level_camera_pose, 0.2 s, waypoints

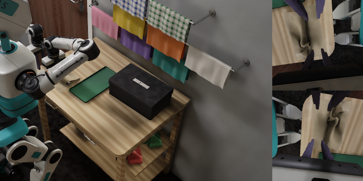R -372 1417 1531, 0 100 0, 70 0 72, 32. L -475 1417 1632, 0 100 0, -69 0 -72, 31. Base. Camera 1480, 5 70 72, 100 -7 0
R407854633500600500570500572032 L381854658500600500431500428031 B500500500

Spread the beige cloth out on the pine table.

L381854658500600500430500428031
